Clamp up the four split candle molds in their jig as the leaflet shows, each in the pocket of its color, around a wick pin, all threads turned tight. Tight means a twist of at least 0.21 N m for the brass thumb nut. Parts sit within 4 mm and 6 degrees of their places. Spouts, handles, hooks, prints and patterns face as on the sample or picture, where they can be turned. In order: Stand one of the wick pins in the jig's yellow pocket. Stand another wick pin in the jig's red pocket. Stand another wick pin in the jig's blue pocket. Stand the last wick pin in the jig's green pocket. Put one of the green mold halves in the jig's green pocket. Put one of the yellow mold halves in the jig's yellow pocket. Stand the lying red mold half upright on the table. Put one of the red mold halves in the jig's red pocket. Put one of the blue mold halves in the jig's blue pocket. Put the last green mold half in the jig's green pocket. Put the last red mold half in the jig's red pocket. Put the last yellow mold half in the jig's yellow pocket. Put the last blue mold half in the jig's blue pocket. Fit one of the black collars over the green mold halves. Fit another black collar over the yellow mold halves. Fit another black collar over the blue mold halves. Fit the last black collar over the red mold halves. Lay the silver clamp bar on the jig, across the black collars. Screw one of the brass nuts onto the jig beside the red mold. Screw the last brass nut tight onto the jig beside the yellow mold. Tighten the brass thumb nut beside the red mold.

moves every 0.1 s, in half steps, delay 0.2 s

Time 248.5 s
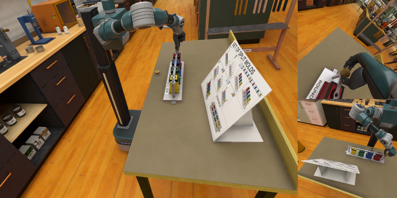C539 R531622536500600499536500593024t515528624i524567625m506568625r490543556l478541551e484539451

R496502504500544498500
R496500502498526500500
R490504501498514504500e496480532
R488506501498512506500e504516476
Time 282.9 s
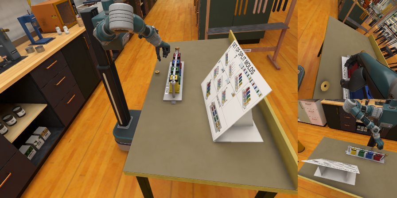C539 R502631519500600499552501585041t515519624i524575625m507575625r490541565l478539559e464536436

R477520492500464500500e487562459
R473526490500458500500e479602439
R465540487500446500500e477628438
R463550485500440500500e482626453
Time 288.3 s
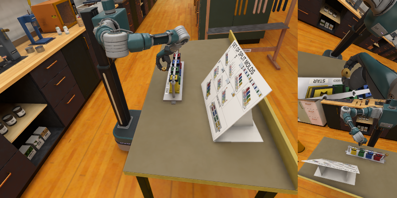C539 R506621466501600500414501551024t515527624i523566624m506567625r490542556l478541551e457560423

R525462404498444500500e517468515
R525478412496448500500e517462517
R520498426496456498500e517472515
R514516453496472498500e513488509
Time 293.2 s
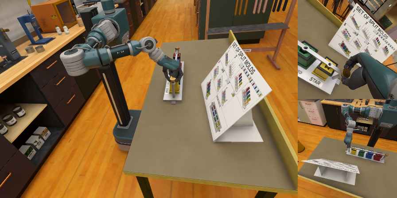C539 R513621439501600500595499469024t515527624i523566625m506567625r490543556l478541551e412570416

R502502500500624500500e619462503
R502502500498628500500e631456514
R502500498498628500500
R500500498498628502500e615472529
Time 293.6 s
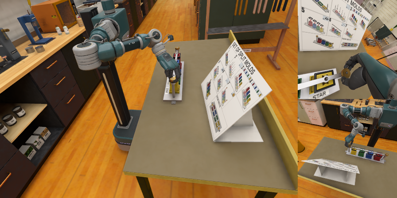C539 R514621439501600501545500411024t515527624i523566624m506567625r490543556l478541551e434563417

R500502500500628502500e601470534
R498500500500628502500e585460538
R498500500498616502500e563468531
R498500500498592502500e544476525
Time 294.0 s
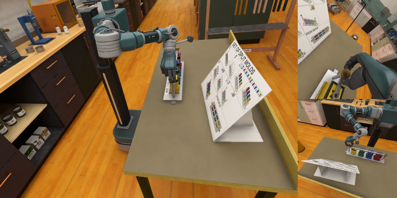C539 R514622438502600500461501408024t514527624i523565624m506567625r490543556l478541551e454557423

R498500502500560500500e525480516
R498500502500530500500
hold
hold
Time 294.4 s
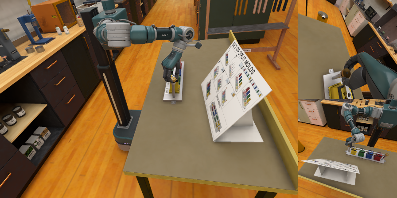C539 R514622438501600499418501443024t513527624i523566624m506567625r490543556l478541551e460552427

R496500504500496500500t503511498i500497500m500495499
R496500504500488500500t501504500i500499500m500498500
R496500504500470500500t500499500i500501500m500501500
R496500502500450500500t499499500
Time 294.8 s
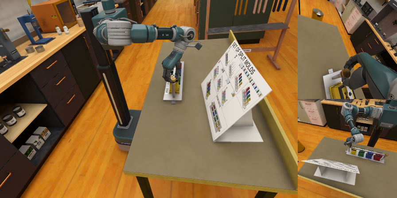C539 R514621438501600499418500443025t514527624i523566625m506567625r490543556l478541551e460552427

R496500502500420500500t499498500i500502500m500502500e467496486
R496500502500398498500t499498500i500502500m500503500
R496498504500384498500t499494499i500506500m500506500r500499501l500499501e428498473
R496498502500382500500t500495499r500500503l501497503
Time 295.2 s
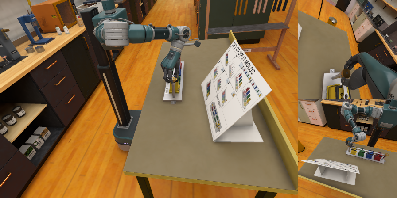C539 R514622438501600499448500415030t514524625i523568625m506569625r490543556l478541551e454552424

R498498504500382500500t501496500r500499504l501498505e399534468
R500500504500384500500i500502501r500498507e383568465
R500498502500384498500
R498498498500384498500i500501500r500499504l500500502
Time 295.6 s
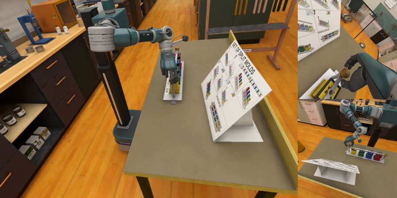C539 R513622438501600500526500403040t514519624i523573625m506574625r490542560l479539555e435558418

R498496500500388498500r500500502
R498496502500394498500r500500502l500500502
R500498502500402498500
R500500502502406498500l501500502
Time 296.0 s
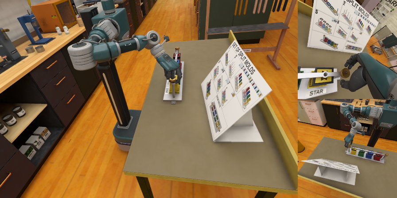C539 R513621438500600499587500450041t515518624i523574625m506575625r490540565l478539557e413569416

R500498500502410500500
R500498500502410500500
R500498502500410498500
R498498502500408498500
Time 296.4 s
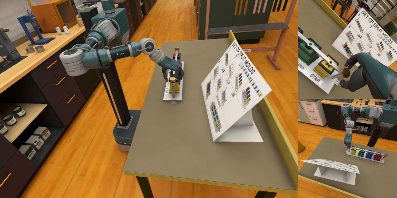C539 R513621438500600499599500512041t515518624i523575625m506575625r490540566l479539559e409572417

R498498502500404500500
R500498502500396500500
R500500504500390500500
R498498506502384500500e603468504
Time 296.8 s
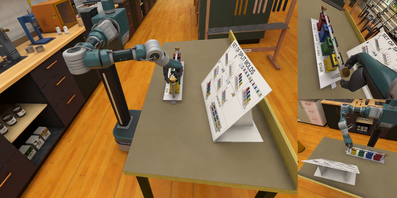C539 R513622438500600499572501569041t515518624i523575625m506575625r490540566l479539559e418568416

R498498506502382500500
R500496504500382500500
R498500504500382500500
R496500502498382500500e594486527
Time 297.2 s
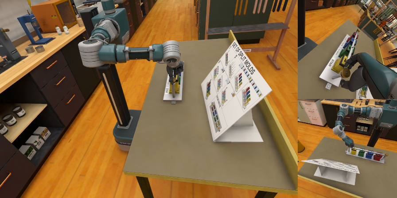C539 R514622438501600499501501600041t515518624i523575625m506575625r490540566l479539559e439563417

R496500502498382500500e587476531
R498498502498382500500
R498498502498382500500e560484527
R496500500498390500500
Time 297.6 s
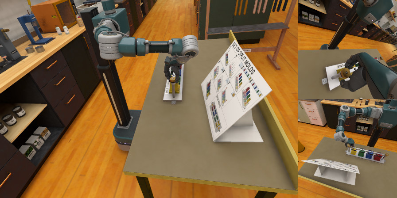C539 R513622438501600499428501570041t515518624i523575625m506575625r490540566l479539559e455560423

R496498500498410500500
R498498502498436500500e515490509
R500498502498466500500
hold
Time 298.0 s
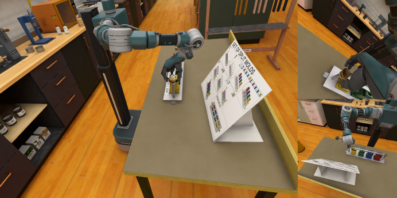C539 R513622438501600499400501504041t515518624i523575625m506575625r490540566l479539559e461558426

hold
R498500502500506500500t500502500m500499500
R498500504500514500500t500507500i500494500m500493500
R498500504500526500500t500512500i500489500m500488500
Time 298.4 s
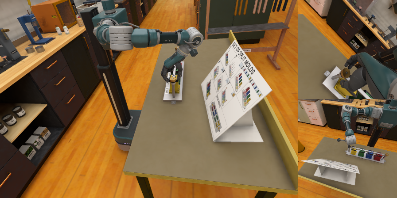C539 R514622438501600499400501498041t515518624i523575625m506575625r490540566l479539559e461557426

R498498504500538500500t500512500i500489500m500488500
R498498502500552500500t500504500i500496500m500494500
R498500502500568500500t501504498i500499499m500497498e483508491
R498500502500592498500t502511497i499497499m500495497r500500497l500501498
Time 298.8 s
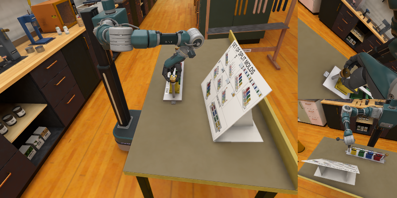C539 R513622438501600499402501518026t514525625i524567626m506566627r490540566l479539559e460558425

R498500502500610498500t503518495i499494498m500492496l500500497e452508478
R498498502500620500500i499493498r500500497l501500497
R498498502500622500500t503518495i499491498m499490496r500500497l501501498
R498498502500622500500r500500497l501501498e404518471
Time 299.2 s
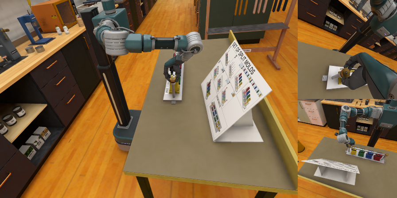C539 R514622438501600499433501574025t515527624i524567625m507566625r490540564l479539557e451560421

R496498502500622500500r500500497l500500498
R498498502500622500500r500500497l500500498
R498498502500620498500
R498498502498614498500m500491497r500501497l500501498
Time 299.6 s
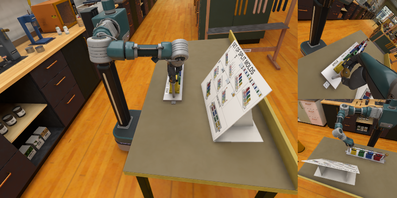C539 R513622438499600499512501599024t515527624i524566625m506566625r490540560l479540554e431564416

R498498502498610498500
R498498504498602498500
R498498504498596498500r500501499l500501499
R498498504500592498500
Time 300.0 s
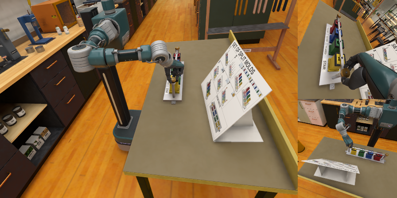C539 R513622438500600500578501562024t515527624i524567625m506566625r490541557l478541552e413570416

R498498504500590500500
R498498504500590500500t502517495r499501499
R498498504498592500500
R498498502498596500500
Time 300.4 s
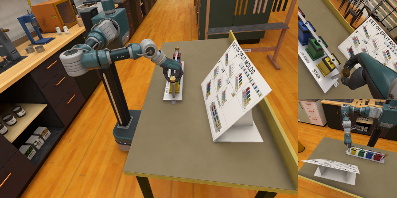C539 R513622438500600500600500504024t515527624i524567625m506566625r490542557l478542551e408572417

R500498502500602500500e560472495
R500498502500610500500
R500498502498616500500
R500500502498622502500e627454510
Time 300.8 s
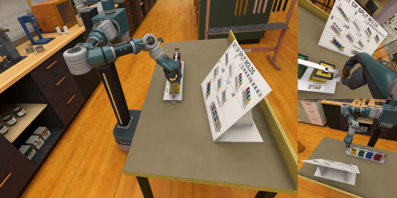C539 R513622438501600500581499441024t515526624i524566625m506566625r490542556l478542551e419567416

R500498502500624502500e626452520
R500498502500624502500
R498498502500622502500e605480532
R498500504500622502500e589476533
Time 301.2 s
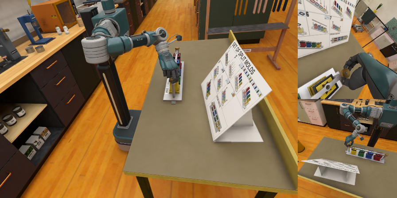C539 R513622438502600500512500401024t514526624i524566625m506565625r490542556l478542551e443559419

R498498504500620502500e573474533
R498498504500602502500e552472528
R500498504500578502500e536478521
R500498502502546500500
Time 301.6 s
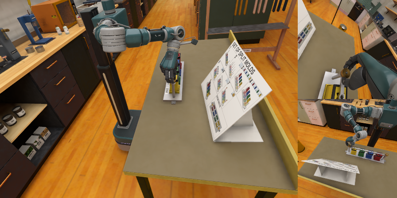C539 R513622438502600499435500424024t514526624i524566625m506565625r490542556l478542551e458554425

R500498502502520500500
R498498502
Rt505518496r500501500
hold
